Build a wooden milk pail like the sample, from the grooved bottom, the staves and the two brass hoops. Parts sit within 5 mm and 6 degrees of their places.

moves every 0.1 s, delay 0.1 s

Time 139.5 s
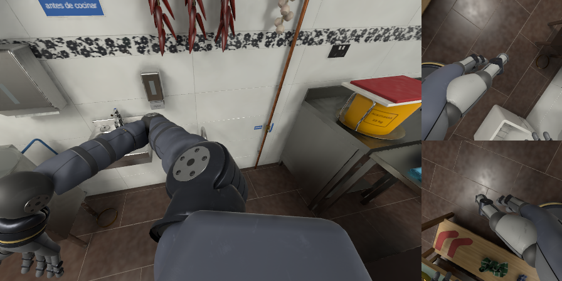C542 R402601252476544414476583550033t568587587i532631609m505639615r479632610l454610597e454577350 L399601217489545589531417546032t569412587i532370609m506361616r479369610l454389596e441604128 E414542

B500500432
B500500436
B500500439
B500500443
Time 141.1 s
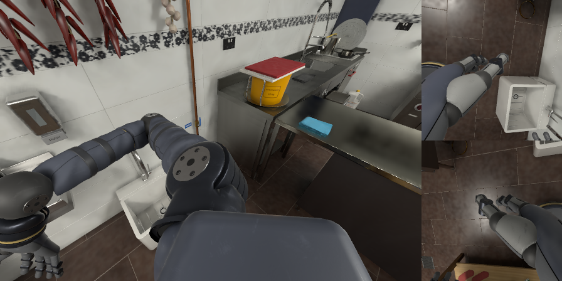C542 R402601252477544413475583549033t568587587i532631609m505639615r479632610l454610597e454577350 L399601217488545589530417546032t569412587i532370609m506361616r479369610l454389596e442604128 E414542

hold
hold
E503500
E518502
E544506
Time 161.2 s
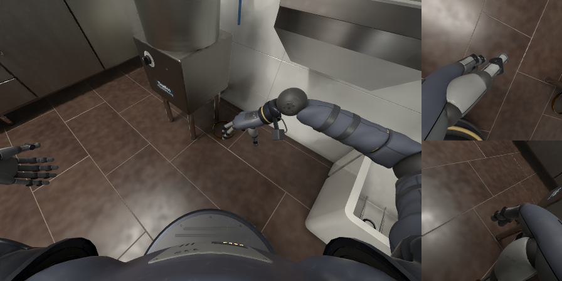C555 R527618333500600500405500530096t515488623i524606624m506607625r490540567l479539560e616579285 L384598304576545547555417491032t569412587i532370609m506361616r479369610l454389596e379596210 E500555

R500521500e500521500 L500521500e500521500
R500521500e500521500 L500521500e500521500
R500521500e500521500 L500521500e500521500
R500520500e500521500 L500520500e500521500
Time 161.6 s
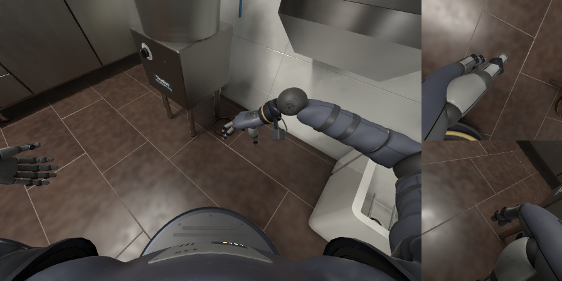C555 R527618333500600499405500530096t515488623i524606624m506607625r490540567l479539560e616579285 L384598304576545547555417491032t569412587i532370609m506361616r479369610l454389596e379596210 E500555

R500521500e500521500 L500521500e500521500
R500521500e500521500 L500521500e500521500
R500521500e500521500 L500522500e500521500
R500521500e500521500 L500521500e500521500
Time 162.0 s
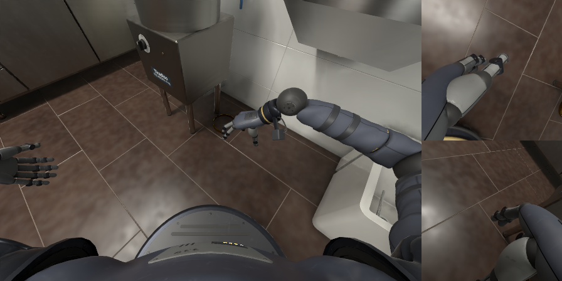C555 R527618333500600500405500530096t515488623i524606624m506607625r490540567l479539560e616579285 L384598304576545547555417491032t569412587i532370609m506361616r479369610l454389596e379596210 E500555

R500520500e500521500 L500520500e500521500
R500521500e500521500 L500520500e500520500
R500520500e500520500 L500520500e500520500
R500520500e500519500 L500520500e500520500
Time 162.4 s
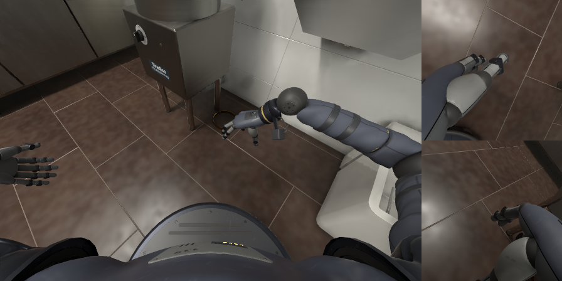C555 R527618333500600499405500530096t515488623i524606624m506607625r490540567l479539560e616579285 L384598304576545547555417491032t569412587i532370609m506361616r479369610l454389596e379596211 E500555

R500520500e500519500 L500520500e500520500
R500520500e500520500 L500520500e500520500
R500519500e500520500 L500519500e499520500
R500518500e500520500 L500518500e499520501
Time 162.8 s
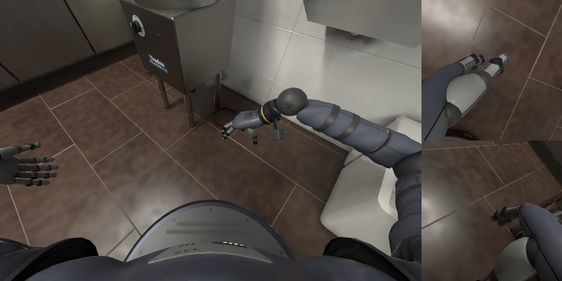C555 R527618333500600500405500530096t515488623i524606624m506607625r490540567l479539560e616579285 L384598305576545547555417491032t569412587i532370609m506361616r479369610l454389596e379596211 E500555

R500517500e500519500 L500517500e499519501
R500514500e500517501 L500514500e498517501
R500510500e500513501 L500510500e498513501
R500506500 L500506500e499507500
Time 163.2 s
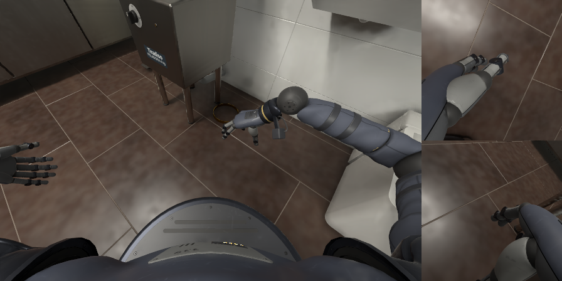C555 R527616333500600499405500530096t515488623i524606624m506607625r490540567l479539560e616577285 L384596304576545547555417491032t569412587i532370609m506361616r479369610l454389596e378594211 E500555

R500503500 L500503500e500503500
hold
hold
hold
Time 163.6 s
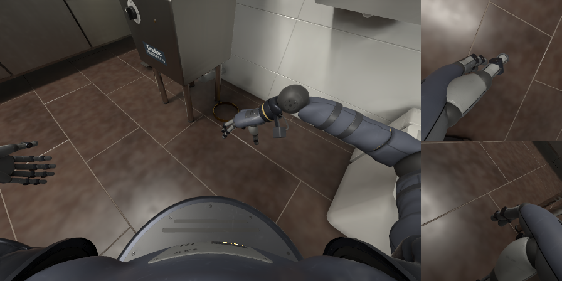C555 R527616333500600500405500530096t515488623i524606624m506607625r490540567l479539560e616577285 L384596305576545547555417491032t569412587i532370609m506361616r479369610l454389596e378594211 E500555

hold
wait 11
B502500500
B509500499
B520500496
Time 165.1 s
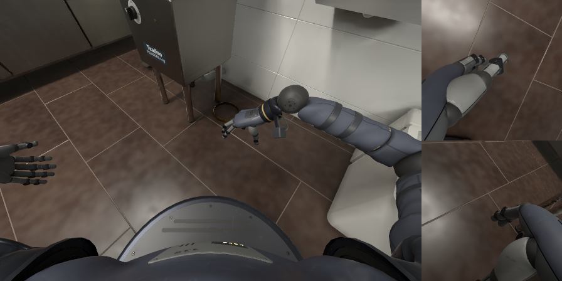C555 R527616333500600500405500530096t515488623i524606624m506607625r490540567l479539560e616577285 L384596305576545547555417491032t569412587i532370609m506361616r479369610l454389596e378594211 E500555

B531500489
B542499481
B551498479
B558497479
